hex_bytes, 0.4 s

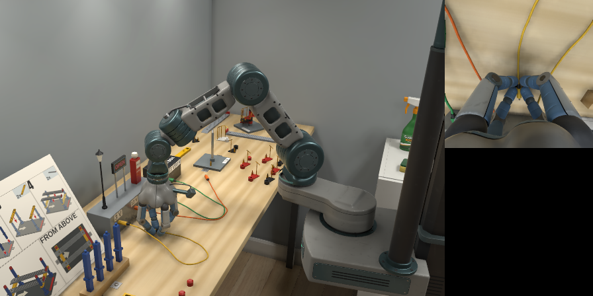R -171 762 1120, -3 100 1, -86 -2 -51, 14, tips 0 -15 158, 16 0 158, 0 18 159, -18 0 159. Base. Camera 780, 1 41 91, 100 -2 0

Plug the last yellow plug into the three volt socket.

800800800800800800FFF80084E7F47B58007F48008407F17D88007F6800800800
